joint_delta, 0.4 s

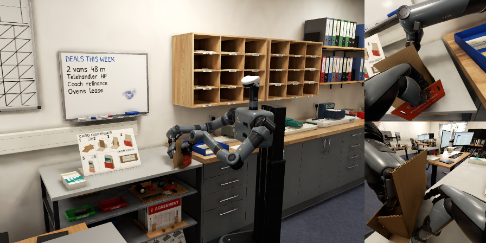R joints 25 57 -22 92 102 -74 -13, 531 -240 929, -43 37 -82, 73 68 -8, 61, tips 16 -6 124, 28 98 125, 6 44 75, -13 40 66. L joints 42 12 -54 103 39 -69 30, 463 -195 966, -18 -19 -96, -63 78 -4, 0, tips 17 -40 122, 24 -53 124, 6 -51 123, -13 -50 121. Torso joints 699. Base. Camera 1040 1784 1614, -25 -95 -19, -97 26 0

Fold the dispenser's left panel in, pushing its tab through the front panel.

R651419396361462398601506t500496499i500504500m500500500r500499500 L498499497494500503498500t504468482i498520490m500509495r500502499 B500500500
